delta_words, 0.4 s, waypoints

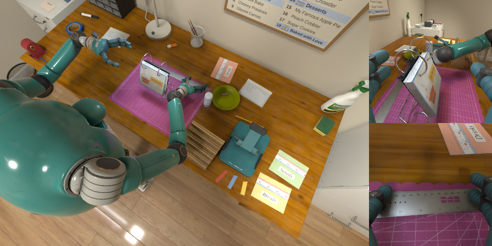R 56 924 596, 52 51 69, 83 -13 -54, 100, tips 0 -59 146, 12 58 147, -12 58 146. L -307 691 604, 93 5 -37, -37 1 -93, 105, tips 0 62 145, 12 -60 146, -12 -60 146. Base. Camera 948, -1 94 35, 100 1 0

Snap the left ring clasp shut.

R left 9 down 1 near 14 tipaway 0 close 1t500500499i500501500m500500500 L up 1 near 1 tipaway 0 open 1t500500500i500501500m500500500 B499500500
